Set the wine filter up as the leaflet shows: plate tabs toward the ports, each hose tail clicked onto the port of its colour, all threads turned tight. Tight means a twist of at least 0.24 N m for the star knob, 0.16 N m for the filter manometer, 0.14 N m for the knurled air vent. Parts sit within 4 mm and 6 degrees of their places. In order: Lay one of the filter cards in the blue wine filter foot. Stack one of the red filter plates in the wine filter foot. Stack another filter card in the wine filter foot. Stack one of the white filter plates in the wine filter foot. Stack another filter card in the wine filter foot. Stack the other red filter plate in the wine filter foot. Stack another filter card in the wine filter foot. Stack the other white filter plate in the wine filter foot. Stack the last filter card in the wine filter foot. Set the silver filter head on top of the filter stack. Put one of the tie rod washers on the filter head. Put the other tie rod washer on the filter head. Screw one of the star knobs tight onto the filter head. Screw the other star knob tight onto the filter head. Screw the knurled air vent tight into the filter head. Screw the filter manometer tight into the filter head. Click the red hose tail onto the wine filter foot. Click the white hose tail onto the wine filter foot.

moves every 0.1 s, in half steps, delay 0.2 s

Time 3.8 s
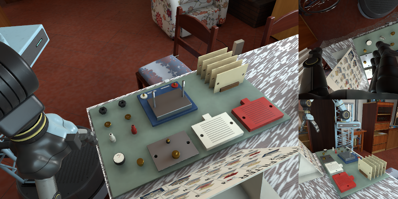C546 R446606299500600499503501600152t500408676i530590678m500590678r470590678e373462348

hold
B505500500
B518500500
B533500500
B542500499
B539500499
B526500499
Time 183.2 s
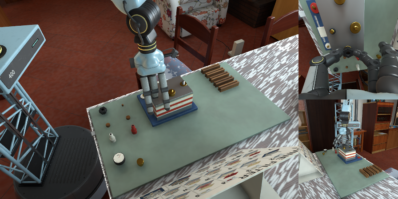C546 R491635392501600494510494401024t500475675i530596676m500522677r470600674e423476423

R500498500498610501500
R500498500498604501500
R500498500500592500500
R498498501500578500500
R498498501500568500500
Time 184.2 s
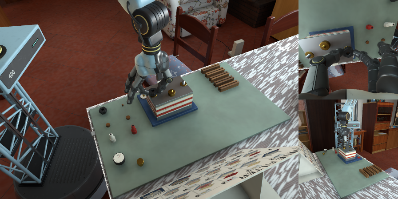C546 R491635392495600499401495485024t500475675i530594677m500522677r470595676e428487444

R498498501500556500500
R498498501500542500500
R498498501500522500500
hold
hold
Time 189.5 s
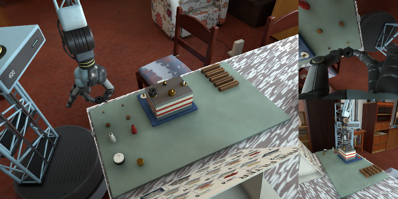C546 R434645399496600501401496488024t500476675i530615665m500523677r470615665e412469434

R619458501501402497500i500494504r500492505
R630470500501406497500i500493504r500492505
R631476500499408498500i500495503r500492504
R632476501499408498500i500498501r500492504
R631476504500408496500i500498501
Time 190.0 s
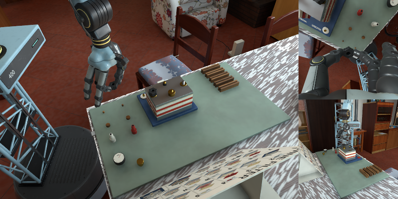C546 R456629399499600499443499418024t500476675i530604672m500523677r470603672e404463432

R631476502500408496500
R631476500500408496500
R632476501498408496500
R631478502498410496500
R626482502498410496500t500525490i500498501e552538470
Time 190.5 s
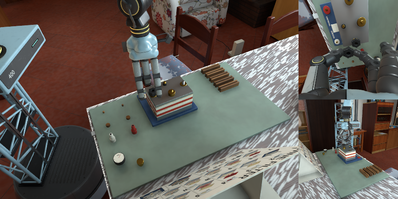C546 R490623399501600498521498402024t500476675i530600674m500523677r470595676e415469426

R603504500496414497500e549540469
R572526500496422497500e545538469
R536540500498442496500
R515540499498460496500
R503528501498480496500
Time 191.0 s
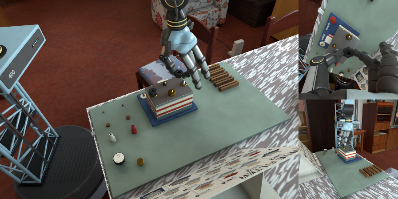C546 R518622400504600497583495445024t500476675i530599675m500523677r470595676e428479418

R499512503501492497500
hold
Ri500499500m500462482
hold
R502502508
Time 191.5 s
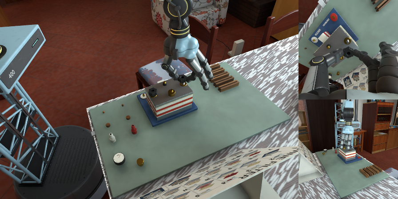C546 R520627400506600497592493462024t500476675i530599675m500523677r470595676e431482415

R506508521498498501500t500524490i500498501
R511516530
R509520527
R504522513
R500524504500498500500
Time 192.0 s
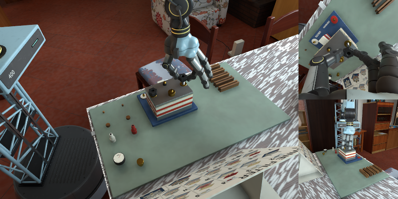C546 R521629403506600497592493463024t500476675i530596676m500523677r470595676e432483417

R501520502500508500500
R500512500500528500500
R500502500500550500500
R501502502500572500500
R501500502500588500500
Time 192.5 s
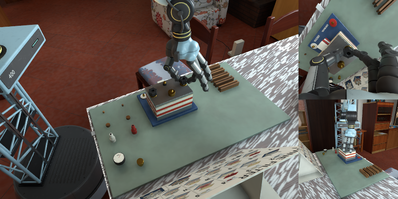C546 R522633405506600496589493456024t500476675i530596676m500523677r470595676e434486420

R501500502500596500500
R501502502500602500500
R502502499500604500500
R503500501500604500500
R502500499500604500500
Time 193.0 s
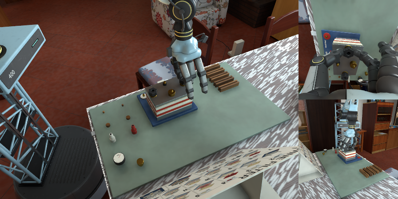C546 R522634405502600494535494406024t500476675i530596676m500523677r470595676e436491432

R502500499500604500500
R502502499499604498500
R502500499499604498500
R500500500500602500500
R501500497500602500500
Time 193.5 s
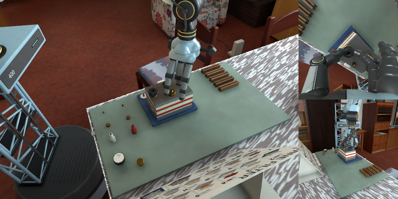C546 R522634405497600496446495416024t500476675i530596676m500523677r470595676e438498443

R499502498500602500500
R499500498500598500500i500499500m500463482
R499500498500592500500e505528529
R499500498500578500500
R500500500500560500500
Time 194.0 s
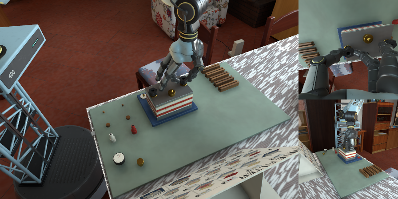C546 R522634405495600500401495490024t500476675i530595676m500523677r470595676e439504451

R499500498500534500500
hold
hold
Rt500519493m500469487
Rt500507498m500488496
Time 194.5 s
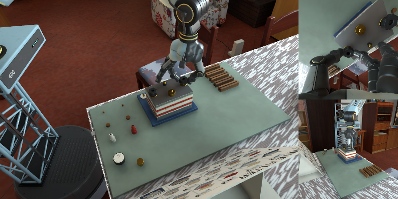C546 R522634404495600503406495534024t500476675i530594676m500523677r470595676e440508455

R500500500500498500500t500499500m500500501
R500500500500494500500m500501500
R498498501500480504500
R498496501502464508500t500500499m500500499
R499498503501440506500t500498500m500502500
R499498503499422503500t500494500i500509496m500506500r500508496
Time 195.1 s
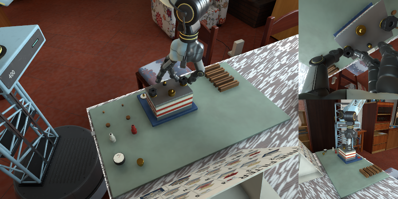C546 R522634404494600502404494528029t500473675i530594676m500525678r470595676e440508454

R499498503500408500500t500493500i500519490m500507500r500517491
R499500503500400500500t500493500i500523486m500505500r500523486
R500500500500396500500t500496500i500519487m500502500r500516489
R498498501500394500500t500499500r500512490e489472483
R498498501500396500500t500501500i500507494r500508493
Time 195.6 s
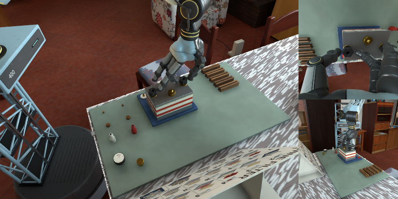C546 R522633404492600497409491461042t500466675i530611668m500531678r470610668e439504449

R498500501500398500500i500504496
R500500500500400500500r500504497
R499500498500400500500i500504496
R500498500499400498500
R497498499500400500500
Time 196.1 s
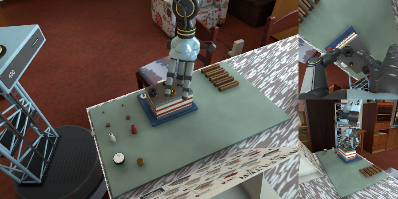C546 R522633405498600491476491403043t500466675i530620661m500532678r470624658e437496443

R498498501500398500500
R499500498500398500500
R499500498500400500500
R497498499500400500500
R500500500501400502500
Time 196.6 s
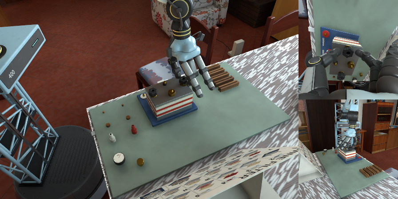C546 R522633405506599492561490421043t500466675i530621660m500532678r470625657e434488429

R501500497503400501500
R501500497503400501500
R499498498502400499500
R499498498500400500500
R499500498500400500500
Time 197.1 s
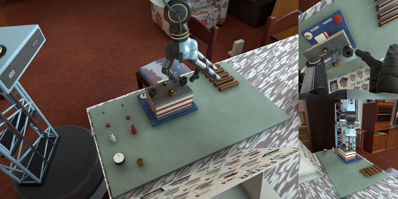C546 R522633405510600499599490498043t500466675i530621660m500532678r470625657e433484410

R501502497501400502500
R500500500503400501500
R502500499503400501500
R499502498501398502500
R501502497500396500500
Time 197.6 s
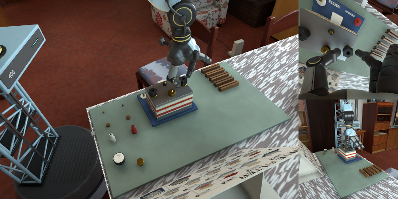C546 R522633405507600506564491576043t500466675i530621660m500532678r470625657e433486391

R500500500500394500500
R500500500500394500500
R501500502501396502500
R500502500501396502500
R502500499500402500500
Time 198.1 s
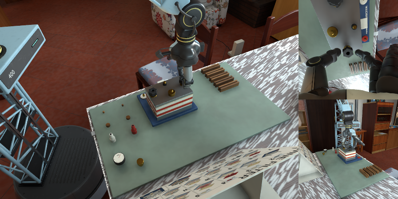C546 R522633405499600508477492597043t500466675i530621660m500532678r470625657e435493376

R500500500500408500500
R501500502500422500500
R501500502500438500500
R501500502500462500500
R498500501500484500500
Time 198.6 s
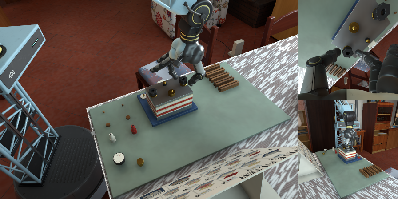C546 R522633404493600504413492548043t500466675i530621660m500532678r470625657e437500368

hold
R499500498500500500500
R500500500
hold
Rt500501500i500504496m500498500
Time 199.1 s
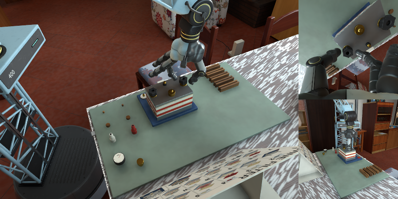C546 R522633404492600503406492532043t500466675i530621660m500532678r470625657e438501367

Rt500504500m500495500
R500500500500502500500t500508500m500492500
Rt500510500i500504496m500496500
Rt500504500m500496500
R500500500500502500500t500498500m500496500
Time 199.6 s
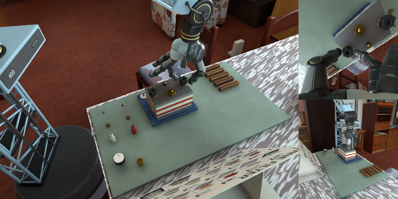C546 R522633405492600503406492533033t500470675i530620661m500526678r470625657e438502367

R498500501500506500500t500509497i500503498m500485495r500497503
R498500501500520500500t500520493i500499500m500471488r500493506
R500500500500538500500t500521493i500494504r500493506
R500498500500562500500t500515496i500492506m500480493r500492506
R499498498500580500500t500516495i500492506m500477491r500492506
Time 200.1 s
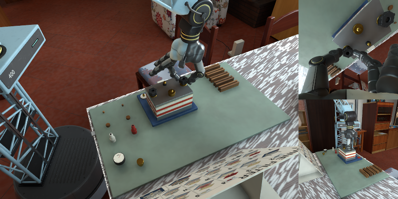C546 R522633405493600504409492541025t500473675i530620661m500522677r470621661e438501368

R497498499500592500500t500519493i500492505m500473488r500492506
R497498499500600500500t500523491i500492505m500468485r500492505
R498498501500604500500t500524490i500492505m500465483r500492505
R498498501500606500500t500526489i500492505m500462481r500492505
R498498501502604499500i500492505m500463481r500492505
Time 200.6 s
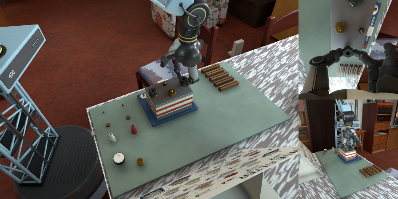C546 R522633405497600508463492592025t500474675i530607670m500522677r470609669e436495374

R498498501502602499500t500525490i500493504m500464482r500493504
R498498501500602500500t500524490r500496502
R498498501500602500500
R498498501500602500500m500465483r500498501
R498498501500600500500
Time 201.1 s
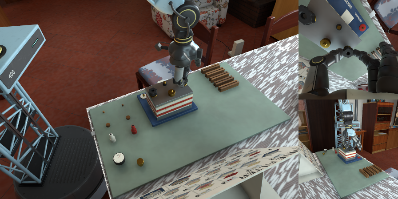C546 R522633405505600508551491586024t500474675i530598675m500522677r470599675e434488386

R501498502500600500500
R501498502499600498500
R501498502499602498500
R501498502500602500500
R501498502500600500500
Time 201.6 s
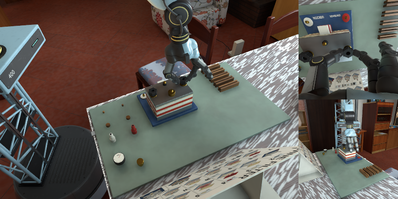C546 R522633405510599501598490514024t500475675i530597676m500522677r470598675e433484403

R501498502498600501500
R501498502497600499500
R501498502497602499500
R500498500499602498500
R500498500500602500500
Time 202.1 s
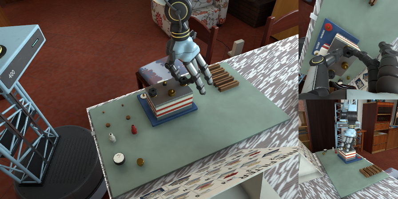C546 R522634405507600494573490432024t500475675i530597676m500522677r470598675e434486423

R500498500500600500500
R500498500498600501500
R500498500498602501500
R500498500500604500500
R500498500500604500500
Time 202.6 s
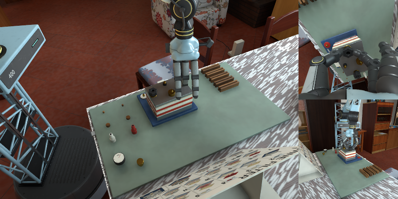C546 R522634405500600491492491401024t500475675i530597676m500522677r470598675e436493439

R500498500500604500500
R500498500498606501500
R500498500500606500500
R500498500500604500500e508532530
R499498498500598500500
